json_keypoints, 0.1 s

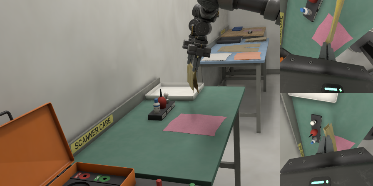R 641 -155 273, 24 9 -97, -90 -35 -26, 2. L 564 45 273, 24 9 -97, -90 -35 -26, 2. Base. Camera 179 1647 625, 39 -88 -27, -92 -38 -10
{"right": {"points": [611.9, -165.6, 389.4, 651.2, -150.7, 276.4, 631.0, -158.6, 270.6]}, "left": {"points": [535.2, 34.0, 389.2, 553.7, 41.0, 270.4, 574.0, 48.9, 276.1]}, "base": [0.0, 0.0, 0.000]}

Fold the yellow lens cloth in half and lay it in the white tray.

{"right": {"points": [610.7, -165.2, 390.1, 649.2, -150.9, 276.9, 630.8, -158.0, 271.6]}, "left": {"points": [533.5, 34.8, 390.0, 553.3, 42.1, 271.5, 571.3, 49.1, 276.6]}, "base": [-36.3, 2.1, -0.125]}
